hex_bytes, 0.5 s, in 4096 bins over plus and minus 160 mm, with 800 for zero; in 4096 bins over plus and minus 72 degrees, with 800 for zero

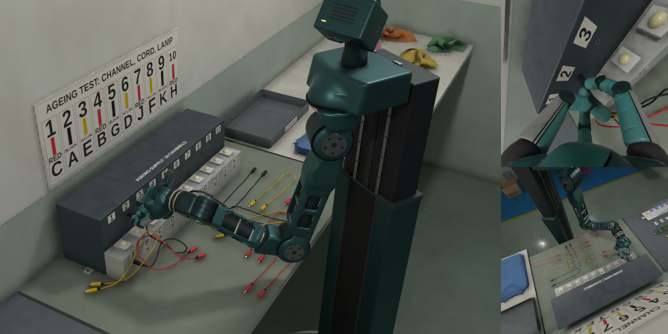R -291 1072 1433, -68 64 36, 57 76 -31, 17, tips 0 30 106, 8 5 149, -9 5 149. Base. Camera 2009, 1 53 84, 100 -3 0

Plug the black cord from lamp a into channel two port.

7FC85379B800800800E878008008008008008008008008008038007FE
